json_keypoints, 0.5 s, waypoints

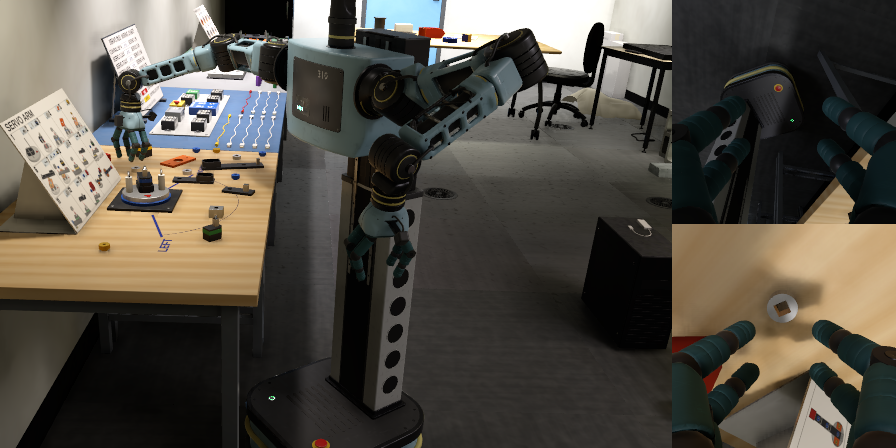R 307 -680 57, 8 3 -100, -27 96 0, 40, tips 19 -28 131, 19 28 131, -19 28 131, -19 -28 131. L 280 436 137, -6 -17 -98, 94 -34 0, 54, tips 19 35 131, 19 -35 131, -19 -35 131, -19 35 131. Base. Camera 1052 1287 674, -58 -73 -37, -80 60 6
{"right": {"points": [297.1, -683.4, 177.0, 314.9, -708.9, 57.3, 298.9, -651.4, 57.6], "thumb": [18.5, -28.0, 131.3], "index": [18.6, 28.0, 131.2], "middle": [-18.6, 28.3, 130.8], "ring": [-18.6, -27.9, 131.0]}, "left": {"points": [286.5, 456.4, 254.9, 314.5, 423.7, 136.9, 244.7, 449.1, 136.7], "thumb": [18.6, 35.2, 131.3], "index": [18.6, -35.2, 131.4], "middle": [-18.6, -35.2, 131.4], "ring": [-18.6, 35.2, 131.4]}, "base": [0.0, 0.0, 0.000]}

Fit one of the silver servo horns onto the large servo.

{"right": {"points": [297.4, -684.3, 135.8, 314.9, -711.1, 16.3, 298.9, -653.5, 16.0], "middle": [-18.6, 28.4, 130.7], "ring": [-18.6, -28.0, 130.9]}, "left": {"points": [286.6, 456.5, 254.9, 314.6, 423.5, 136.9, 244.7, 449.0, 136.7], "thumb": [18.6, 34.6, 131.5], "index": [18.6, -35.3, 131.5], "middle": [-18.6, -35.3, 131.5], "ring": [-18.6, 35.3, 131.5]}, "base": [-0.1, 0.1, 0.000]}
